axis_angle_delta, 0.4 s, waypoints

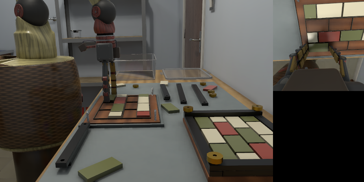R 280 -274 47, 0 0 -100, -32 -95 0, 83. Camera 140 -1132 268, 26 93 -24, 96 -28 -3

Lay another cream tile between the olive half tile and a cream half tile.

position: 0.1 0.0 1.5; rotation: -0.02 0.20 0.98 0.2; gripper: 8.4
